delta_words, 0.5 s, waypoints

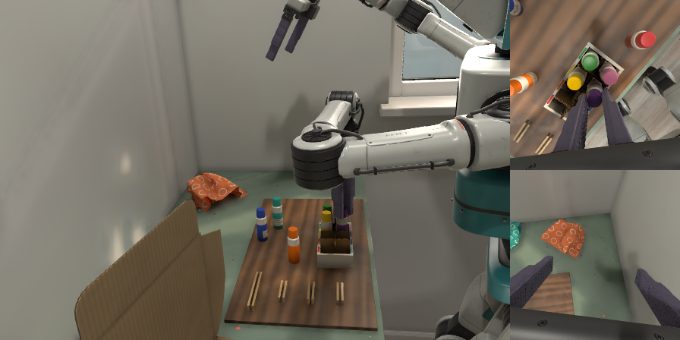R 61 190 1372, -45 87 22, 44 0 90, 128. L 175 520 995, 0 100 -1, 81 0 59, 22. Base. Camera 631, -3 37 93, 100 7 0

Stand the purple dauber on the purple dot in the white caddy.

R right 0 L down 11 tipaway 0 open 15 B500500500
